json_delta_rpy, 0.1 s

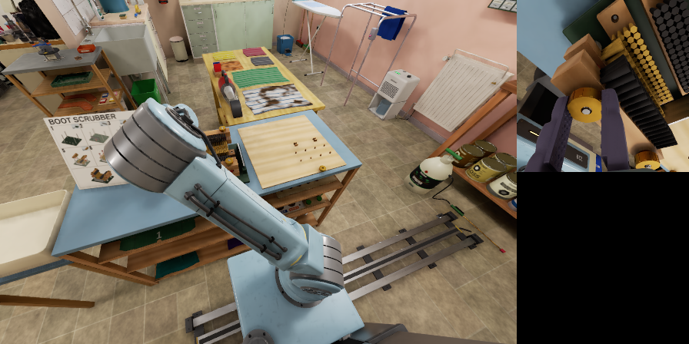R 516 234 145, 0 0 -100, 90 -44 0, 27. Base. Head -19 52. Camera 11 160 666, 59 -20 -78, -32 -95 0

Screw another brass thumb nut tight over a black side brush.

{"arm": {"position": {"x": -2.2, "y": -1.9, "z": -0.1}, "rotation": {"roll": 0.0, "pitch": 0.0, "yaw": -12.8}, "grip": 0.00}}
